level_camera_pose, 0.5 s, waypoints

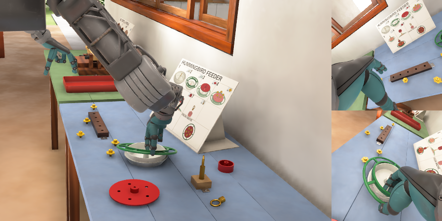R -12 571 1266, -5 97 -25, -19 24 95, 35, tips 16 21 125, 24 71 125, 6 71 125, -10 40 66. L -393 411 1615, 0 100 0, -84 0 -55, 96, tips 15 12 123, 23 -106 124, 6 -106 125, -10 -41 66. Base. Camera 640, 2 32 95, 100 -6 0
R497643567495597475481524595035t500500500i500500500m500500500r500500500 L402603654500600500416500445096t500500500i500500500m500500500r500500500 B500500500

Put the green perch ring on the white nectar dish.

R497643567495597475482524595017t501516496i499492498m500492497r500500496 Li499500500
